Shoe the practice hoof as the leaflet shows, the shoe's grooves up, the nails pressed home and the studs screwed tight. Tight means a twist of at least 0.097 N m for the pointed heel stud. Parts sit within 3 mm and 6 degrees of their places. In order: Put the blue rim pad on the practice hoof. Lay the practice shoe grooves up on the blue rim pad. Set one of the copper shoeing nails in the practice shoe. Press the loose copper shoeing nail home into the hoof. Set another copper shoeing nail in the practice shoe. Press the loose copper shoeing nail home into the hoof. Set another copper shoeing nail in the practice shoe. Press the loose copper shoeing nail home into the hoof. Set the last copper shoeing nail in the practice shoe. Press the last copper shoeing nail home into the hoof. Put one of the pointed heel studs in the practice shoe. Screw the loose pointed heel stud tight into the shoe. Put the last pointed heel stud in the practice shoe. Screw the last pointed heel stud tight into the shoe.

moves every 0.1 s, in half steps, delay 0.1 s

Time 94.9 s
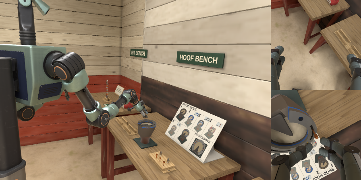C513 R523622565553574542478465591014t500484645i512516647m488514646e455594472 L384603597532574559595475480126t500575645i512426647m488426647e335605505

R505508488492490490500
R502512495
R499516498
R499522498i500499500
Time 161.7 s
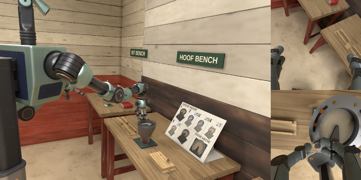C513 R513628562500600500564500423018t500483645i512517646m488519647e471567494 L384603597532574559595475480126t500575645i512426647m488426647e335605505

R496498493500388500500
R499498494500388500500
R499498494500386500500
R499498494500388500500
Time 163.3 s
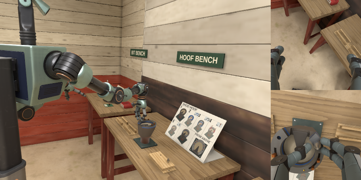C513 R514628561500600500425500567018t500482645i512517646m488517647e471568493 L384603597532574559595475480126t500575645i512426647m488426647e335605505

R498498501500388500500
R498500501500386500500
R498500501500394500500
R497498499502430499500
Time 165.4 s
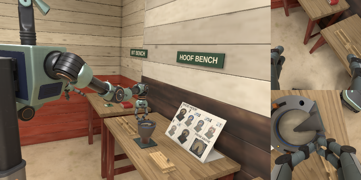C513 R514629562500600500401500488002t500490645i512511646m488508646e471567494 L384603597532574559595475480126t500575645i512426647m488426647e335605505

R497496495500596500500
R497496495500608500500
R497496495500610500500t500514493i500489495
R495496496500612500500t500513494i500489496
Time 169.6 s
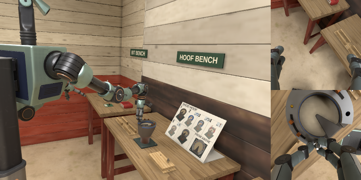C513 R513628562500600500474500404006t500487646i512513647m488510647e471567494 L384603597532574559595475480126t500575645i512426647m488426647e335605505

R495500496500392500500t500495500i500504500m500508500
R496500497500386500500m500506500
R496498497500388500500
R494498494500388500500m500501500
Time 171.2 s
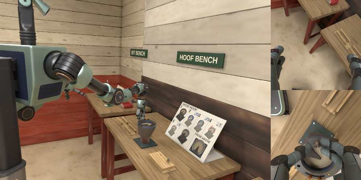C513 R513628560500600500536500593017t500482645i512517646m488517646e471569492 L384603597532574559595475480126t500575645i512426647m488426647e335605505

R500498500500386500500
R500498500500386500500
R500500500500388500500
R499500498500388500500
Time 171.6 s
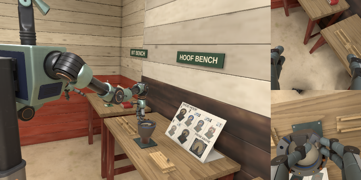C513 R514628561500600500457500590017t500482645i512517646m488517646e471568493 L384603597532574559595475480126t500575645i512426647m488426647e335605505

R500500500500384500500
R498500501500384500500
R498500501500386500500
R496500500500394500500
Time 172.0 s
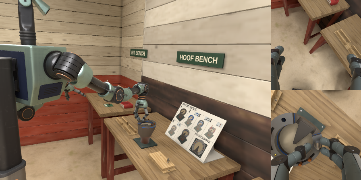C513 R514629561500600500403500522017t500482645i512517646m488517646e471567494 L384603597532574559595475480126t500575645i512426647m488426647e335605505

R497498499502432499500
hold
R498496496500496500500
hold
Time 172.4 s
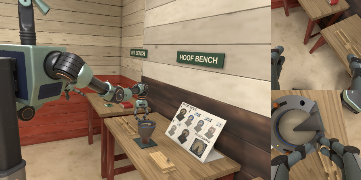C513 R514629561500600500402500483017t500482645i512517646m488517646e471567494 L384603597532574559595475480126t500575645i512426647m488426647e335605505

hold
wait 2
R499498498
hold
hold
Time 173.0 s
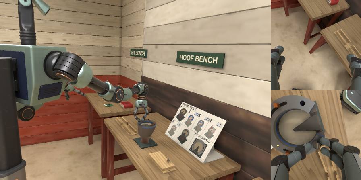C513 R514629561500600500402500483017t500482645i512517646m488517646e471567494 L384603597532574559595475480126t500575645i512426647m488426647e335605505

hold
Rt500504500i500496500m500496500
Rt500505500i500495500
Rt500505500i500495500m500496500
Rt500505500i500495500m500495500
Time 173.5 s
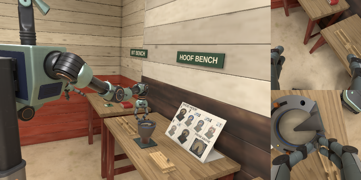C513 R514629562500600500402500483010t500486645i512513647m488514646e471567494 L384603597532574559595475480126t500575645i512426647m488426647e335605505

Rt500505500i500499500
Rt500500499m500495500
Rt500499500i500501500m500495500
Rm500494500
Rt500501499i500498499m500498499
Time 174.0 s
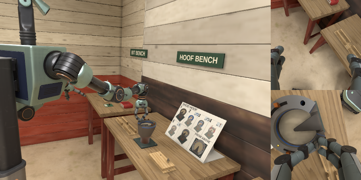C513 R514629562500600500402500483007t500487646i512513647m488510647e471567494 L384603597532574559595475480126t500575645i512426647m488426647e335605505

Rt500511495i500491496m500493496
Rt500520490i500484493m500486492
Rt500521489i500483493m500484492
R498496496500504500500t500516492i500487495m500488494
R498496496500522500500
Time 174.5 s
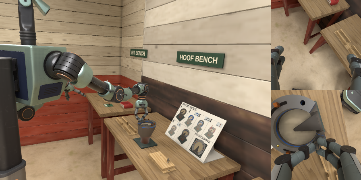C513 R514629562500600500402500483002t500490644i512510646m488508646e471567494 L384603597532574559595475480126t500575645i512426647m488426647e335605505

R498496496500546500500
R497498495500576500500
R497498495502596499500
R497496495500608500500
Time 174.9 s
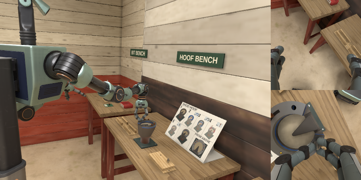C513 R514629561500600500402500522002t500490644i512510646m488507646e471567494 L384603597532574559595475480126t500575645i512426647m488426647e335605505

R497496495500612500500
R497496495500612500500t500516492i500487494m500487494
R495496496500612500500t500515493m500488495
R495496496500612500500
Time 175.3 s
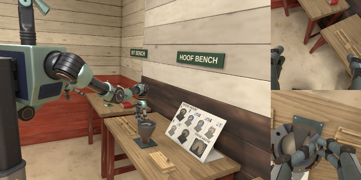C513 R514629561500600500439500579002t500490644i512510646m488507646e471568493 L384603597532574559595475480126t500575645i512426647m488426647e335605505

R495496496500614500500
R495498496500612500500i500488495
R495498496500612500500
R495496498500614500500
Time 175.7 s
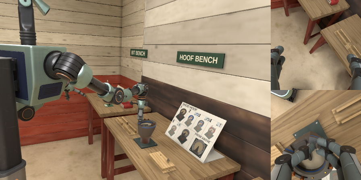C513 R513629560500600500512500599002t500490645i512510646m488507646e471569493 L384603597532574559595475480126t500575645i512426647m488426647e335605505

R495496498500614500500
R495496498500612500500t500518491i500486494m500486494
R495496498500612500500t500520489i500484492m500484492
R497496499499612498500t500515492i500487494m500488494
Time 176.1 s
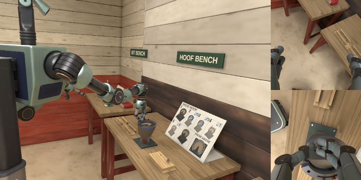C513 R513629561499600500579500561001t500490645i512510646m488507646e470569493 L384603597532574559595475480126t500575645i512426647m488426647e335605505

R497496499499612498500
R497496499500612500500
R497496499500614500500i500488495
R499496498500614500500
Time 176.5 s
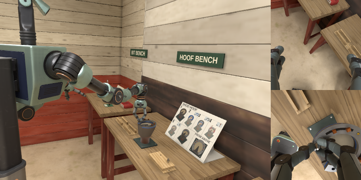C513 R512629561500600500597500477001t500490644i512510646m488507646e470569493 L384603597532574559595475480126t500575645i512426647m488426647e335605505

R499496498500612500500
R499496498500612500500
R500496500499614498500t500517492i500487494m500488494
R499496498499612498500t500519490i500485493m500485493
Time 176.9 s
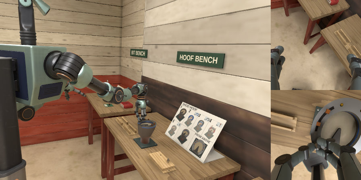C513 R512629562499600500560500420001t500490644i512510646m488507646e470568493 L384603597532574559595475480126t500575645i512426647m488426647e335605505

R501496497500606500500t500518491i500486494m500486493
R501496497500582500500t500516491i500487494
R498496496500554500500t500519490i500486494m500485493
R498496496502528499500t500521488i500484492m500482491
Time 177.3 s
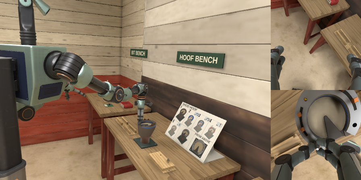C513 R513629562500600500494500400001t500490644i512509646m488508646e471567494 L384603597532574559595475480126t500575645i512426647m488426647e335605505

Rt500522488m500481490
R496498497500502500500i500484492
hold
hold
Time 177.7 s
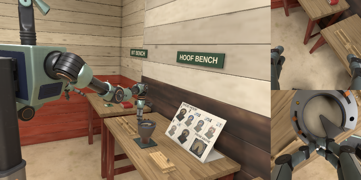C513 R513629562500600500482500402001t500491644i512509646m488508646e471567494 L384603597532574559595475480126t500575645i512426647m488426647e335605505

R498498496500518500500
R498498496500534500500
R498498496500528500500t500522487i500483491m500480489
hold
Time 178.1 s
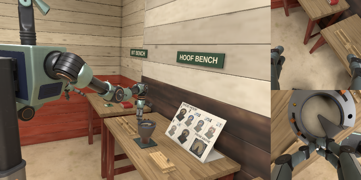C513 R513629562500600500471500404001t500491644i512509646m488508646e471567494 L384603597532574559595475480126t500575645i512426647m488426647e335605505

hold
R496498497500502500500t500517491i500487494m500484492
Rt500506498i500496499m500494498
Rt500499500i500501500m500501500
Rt500498500i500502500m500502500
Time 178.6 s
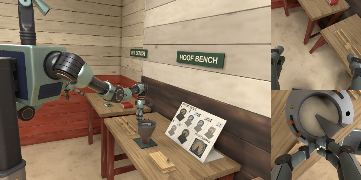C513 R513629562500600500467500406003t500490645i512509646m488510647e471567494 L384603597532574559595475480126t500575645i512426647m488426647e335605505

Rt500497500i500503500m500502500
R496498497t500496500i500505500m500503500
Rt500490500i500512500m500511499
Rt500490500i500513500m500512499
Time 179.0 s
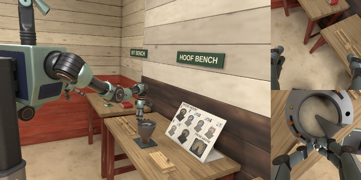C513 R513629562500600500466500406010t500486645i512512646m488513647e471567494 L384603597532574559595475480126t500575645i512426647m488426647e335605505

Rt500494501i500510501m500508500
Ri500503501m500502501
R498494496i500499501
R498476496i500498500m500499500
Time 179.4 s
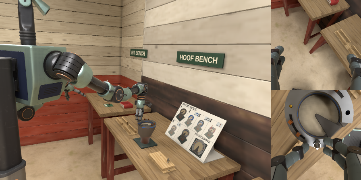C513 R513629562500600500466500406027t500478645i512523647m488522647e471567494 L384603597532574559595475480126t500575645i512426647m488426647e335605505

R500458496500494500500
R507450484500478500500
R515458469500456500500
R527472446500430500500
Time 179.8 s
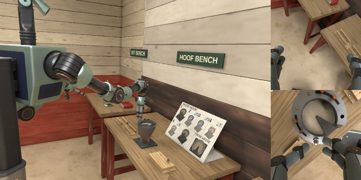C513 R515620559500600500481500402026t500478646i512521647m488521647e472569492 L384603597532574559595475480126t500575645i512426647m488426647e335605505

R537488430500408500500
R542496422500396500500
R538498429500392500500
R535498435500390500500
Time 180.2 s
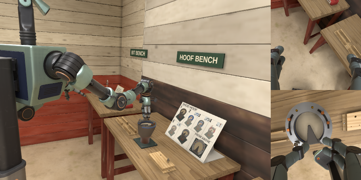C513 R522619547500600500539500408026t500478646i512521647m488521647e476574484 L384603597532574559595475480126t500575645i512426647m488426647e335605505

R533500436498386501500
R531500440498388501500
R530504442500388500500
R528508443500388500500
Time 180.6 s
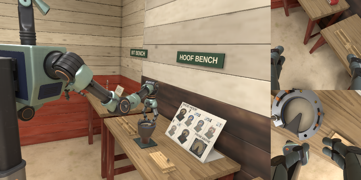C513 R529619535500600500593500462026t500478646i512521647m488521647e481578474 L384603597532574559595475480126t500575645i512426647m488426647e335605505

R529512445500390500500
R527516446500388500500
R527520449500390500500
R526524452500388500500
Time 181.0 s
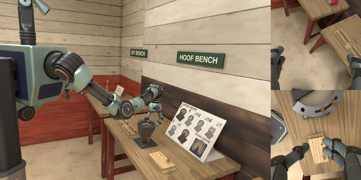C513 R535623524500600500592500538026t500478646i512521647m488521647e485580464 L384603597532574559595475480126t500575645i512426647m488426647e335605505

R525528454500388500500
R522530453500392500500
R524530453500392500500
R524530453500390500500
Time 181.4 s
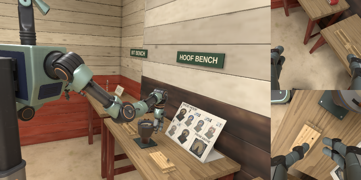C513 R541630513500600500530500595026t500478646i512521647m488521647e489580454 L384603597532574559595475480126t500575645i512426647m488426647e335605505

R524532453500388500500
R528534451500388500500
R528534448500388500500
R529536445500388500500
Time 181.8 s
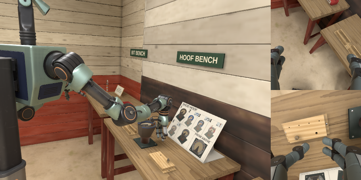C513 R547636505499600500463500593026t500478646i512521647m488521647e490580449 L384603597532574559595475480126t500575645i512426647m488426647e335605505

R530538442502388499500
R530544442502394499500
R530548442500402500500
R520550457500422500500
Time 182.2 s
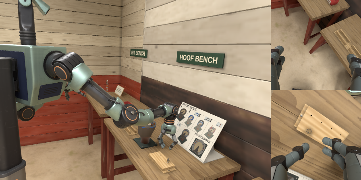C513 R553645493500600500409500542026t500478646i512521647m488521647e492579443 L384603597532574559595475480126t500575645i512426647m488426647e335605505

R513544474499442498500
R504524491501470497500
R498506496
hold
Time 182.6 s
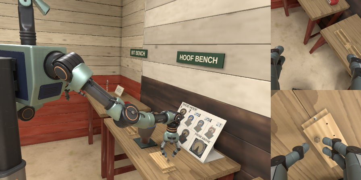C513 R556653489500600500400500508026t500478646i512521647m488521647e492579443 L384603597532574559595475480126t500575645i512426647m488426647e335605505

hold
R497512499
R498526501
R498532501
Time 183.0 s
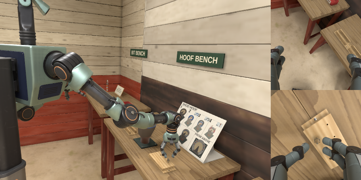C513 R556655488500600500400500508026t500478646i512521647m488521647e492579443 L384603597532574559595475480126t500575645i512426647m488426647e335605505

R498530501
R497522499
R497514499
R497506499
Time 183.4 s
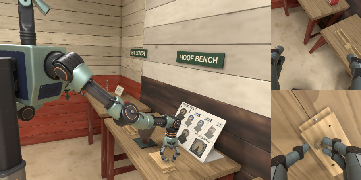C513 R556661489500600500400500508026t500478646i512521647m488521647e492579447 L384603597532574559595475480126t500575645i512426647m488426647e335605505

hold
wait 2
Rt500505500i500495500m500495500
hold
Rt500505500i500495500m500495500
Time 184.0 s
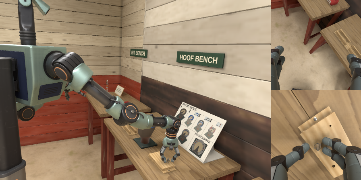C513 R556662489500600500400500508024t500479646i512520647m488520647e492579448 L384603597532574559595475480126t500575645i512426647m488426647e335605505

Rt500505500i500495500m500495500
Rt500505500i500495500m500495500
Rt500505500i500495500m500495500
Rt500505500i500495500m500495500
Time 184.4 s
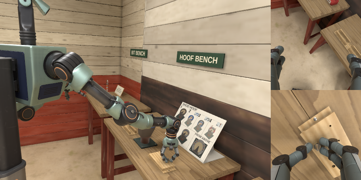C513 R556662489500600500400500508011t500486646i512514647m488514647e492579448 L384603597532574559595475480126t500575645i512426647m488426647e335605505

Rt500503500i500495500m500495500
Rt500500499i500494500m500500499
Rt500500499i500494499m500500499
Rt500505498i500497498m500496498
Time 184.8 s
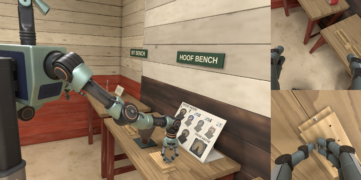C513 R556662489500600500400500508006t500487646i512510647m488511647e492579448 L384603597532574559595475480126t500575645i512426647m488426647e335605505

Rt500512496i500494497m500491498
Rt500515494i500491496m500489497
Ri500490496
R497486499m500489496
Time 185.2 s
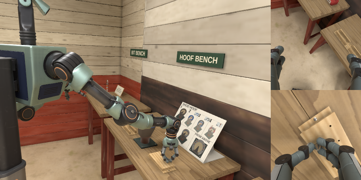C513 R556662489500600500400500508003t500490645i512509647m488510647e492579448 L384603597532574559595475480126t500575645i512426647m488426647e335605505

R497468499m500489495
R494442506500496500500i500489495
R486420517500490500500t500513494
R475414534500482500500m500489495
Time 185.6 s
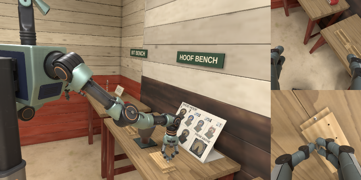C513 R556656489500600500400500507002t500490645i512509647m488510647e492579445 L384603597532574559595475480126t500575645i512426647m488426647e335605505

R463420552500476500500t500515493i500488495m500488495
R456430565500470500500t500517492i500487494m500486494
R454438571500466500500
R454446571498464501500
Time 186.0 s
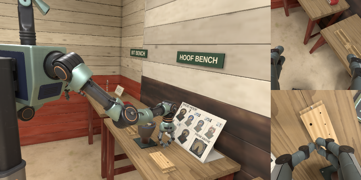C513 R550640499501600500400501491002t500490645i512509647m488509647e491580444 L384603597532574559595475480126t500575645i512426647m488426647e335605505

R454446571500464500500t500516492
R456448565500466500500
R456446565500464500500
R453448569500464500500
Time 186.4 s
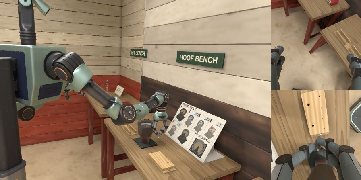C513 R541630513501600500406501467002t500490645i512509647m488509647e488581454 L384603597532574559595475480126t500575645i512426647m488426647e335605505

R453452572500464500500
R449462578501466502500
R446474584501468502500
R447490577500474500500
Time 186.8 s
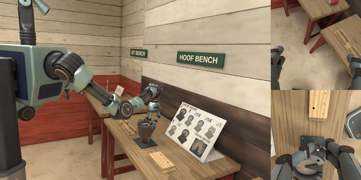C513 R532620528500600500417500444002t500490645i512509647m488509647e484580467 L384603597532574559595475480126t500575645i512426647m488426647e335605505

R457502563499482498500
R471506539500490500500
R486502517
hold
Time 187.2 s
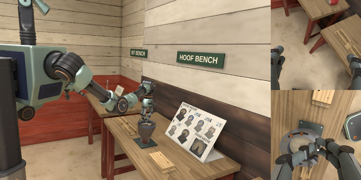C513 R523620542500600500426500433002t500490645i512509647m488509647e477578478 L384603597532574559595475480126t500575645i512426647m488426647e335605505

hold
R499498498
hold
R497502499
